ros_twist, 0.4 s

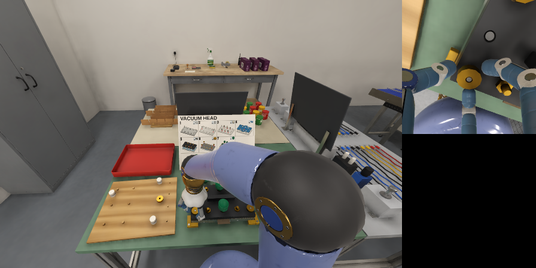R 346 154 63, 1 1 -100, -6 -100 -1, 35, tips 0 -26 147, 22 13 147, -22 13 147. Base. Head -3 36. Camera 28 147 664, 81 -4 -58, -5 -100 0

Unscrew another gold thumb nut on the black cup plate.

twist: {linear: {x: 0.000, y: 0.000, z: 0.000}, angular: {x: 0.00, y: 0.00, z: -0.03}}
gripper: {position: 0.029}
thumb: {thumb_x: 0.000, thumb_y: 0.010, thumb_z: 0.000}
index: {index_x: -0.010, index_y: -0.006, index_z: 0.000}
middle: {middle_x: 0.008, middle_y: -0.004, middle_z: 0.000}
cmd_vel: {linear: {x: 0.000, y: 0.000}, angular: {z: 0.000}}
head: {pan: 0.00, tilt: 0.00}
